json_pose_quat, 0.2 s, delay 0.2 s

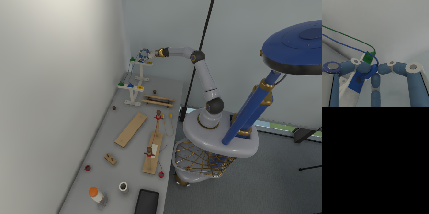R 693 -434 256, 94 1 -33, 8 -98 18, 13, tips 0 -19 132, 11 7 131, -10 6 132. Base. Camera 304 786 1175, 9 -62 -78, -98 -20 5
{"arm": {"position": [0.693, -0.434, 0.256], "rotation": [0.051, 0.812, 0.083, 0.575], "gripper": 0.013, "thumb": [0.000, -0.019, 0.132], "index": [0.011, 0.007, 0.131], "middle": [-0.010, 0.006, 0.132]}, "base": [0.000, 0.000, 0.000]}

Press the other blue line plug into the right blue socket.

{"arm": {"position": [0.695, -0.432, 0.247], "rotation": [0.056, 0.814, 0.087, 0.571], "gripper": 0.000, "thumb": [0.000, -0.012, 0.128], "index": [0.010, 0.002, 0.129], "middle": [-0.009, 0.000, 0.129]}}
